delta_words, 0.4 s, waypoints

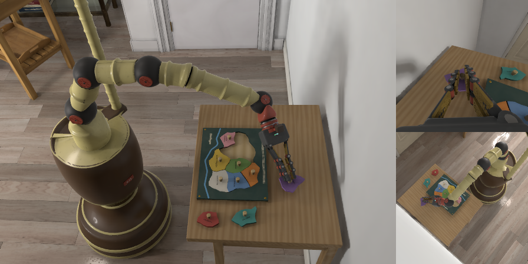R 234 1153 738, 30 56 -77, -93 -1 -37, 13. Camera 1239, -6 77 64, 100 8 0

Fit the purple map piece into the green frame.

R left 28 away 27 ccw 26 close 13
